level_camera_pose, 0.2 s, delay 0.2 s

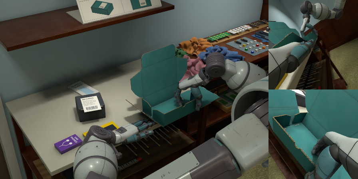R 239 907 1330, 5 100 -4, -83 7 55, 67, tips 21 11 153, 29 96 154, 6 99 154. L -11 970 1114, 27 91 32, -60 42 -68, 33, tips 72 -128 92, 38 -177 120, 8 -186 130. Base. Camera 1732, -1 52 85, 100 2 0
R560727583505600496417507555067t500500500i500500500m500500500 L497743528527591532440542432033t500500500i500500500m500500500 B500500500

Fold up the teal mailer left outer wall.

R560729582508600495417510555067t500501500i500502501m500500501 L499732532516597517434524429035m498495494
